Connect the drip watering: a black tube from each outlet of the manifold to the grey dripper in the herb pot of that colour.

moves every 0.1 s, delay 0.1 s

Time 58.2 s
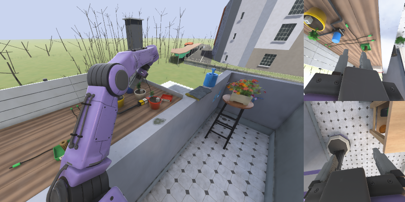C533 R637547227500600500575500434094e559516226 L466567393445582488522500402033e471528324 E541533

B471499512
L504502504 B485499506
B500499506
B513500514
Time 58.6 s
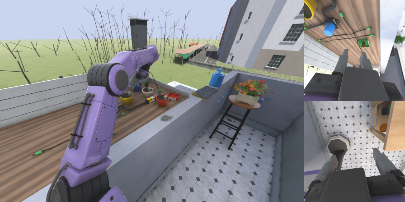C533 R637547226500600500575500434094e558516225 L466566394445582488522500402033e469528323 E541533

B524500529
R502501505 L500502503 B535501545
B544501557
L497502502500499500500 B552502569
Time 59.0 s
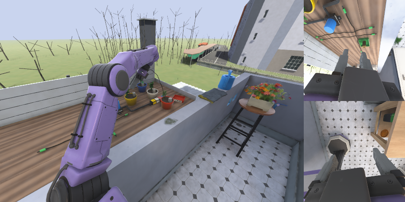C533 R637547227500600500575500434094e557516225 L466566394444582488522500402033e468528322 E541533

R500500504 B557503576
B560504581
L499500501 B559504580
B556504576
